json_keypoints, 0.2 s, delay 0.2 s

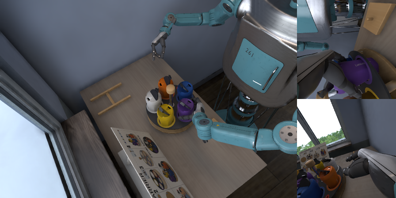R 346 -393 201, 27 85 -45, 95 -30 -1, 9, tips 17 49 122, 21 99 126, 4 47 124. L 417 -84 113, 27 -74 -62, 94 33 1, 96, tips 15 11 123, 22 -104 125, 4 -103 126. Base. Camera 768 298 1015, -21 -51 -83, -83 54 -12
{"right": {"points": [313.9, -494.7, 255.4, 332.0, -388.2, 201.1, 359.6, -397.0, 200.8], "thumb": [16.9, 49.2, 122.1], "index": [20.6, 99.0, 126.3], "middle": [4.4, 47.5, 123.8]}, "left": {"points": [385.3, 5.2, 187.7, 471.8, -64.2, 113.9, 362.5, -102.8, 113.1], "thumb": [15.3, 11.1, 123.3], "index": [21.6, -103.6, 124.9], "middle": [4.3, -103.1, 125.9]}, "base": [0.0, 0.0, 0.000]}

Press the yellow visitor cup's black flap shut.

{"right": {"points": [316.3, -491.6, 262.2, 332.1, -385.3, 206.4, 363.4, -395.1, 206.2], "thumb": [15.1, 46.3, 123.0], "index": [20.6, 100.8, 125.6], "middle": [4.2, 48.7, 124.4]}, "left": {"points": [383.3, 9.9, 190.3, 469.9, -59.5, 116.4, 360.5, -98.2, 115.6], "thumb": [15.4, 10.7, 123.2], "index": [21.5, -103.8, 125.3], "middle": [4.4, -104.0, 125.8]}, "base": [0.0, -0.1, 0.000]}
